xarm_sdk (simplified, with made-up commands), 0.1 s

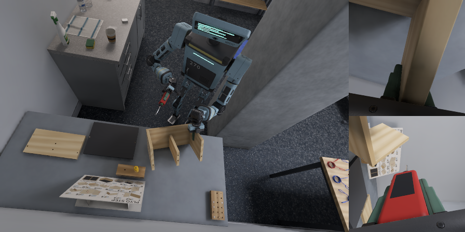R 459 -89 1014, 97 22 8, -15 30 94, 42. L 526 262 914, 38 39 -84, -71 70 0, 18. Base. Camera 1090 230 2058, -48 -15 -87, -54 83 15
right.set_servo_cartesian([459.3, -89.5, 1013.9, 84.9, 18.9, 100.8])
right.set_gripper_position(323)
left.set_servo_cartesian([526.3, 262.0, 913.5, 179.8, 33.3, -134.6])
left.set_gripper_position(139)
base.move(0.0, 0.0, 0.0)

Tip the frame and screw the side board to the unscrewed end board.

right.set_servo_cartesian([475.1, -126.5, 1031.5, 88.0, 5.7, 96.5])
right.set_gripper_position(246)
left.set_servo_cartesian([510.4, 243.6, 916.8, 180.0, 41.5, -135.0])
left.set_gripper_position(0)
base.move(0.0, 0.1, 0.0)
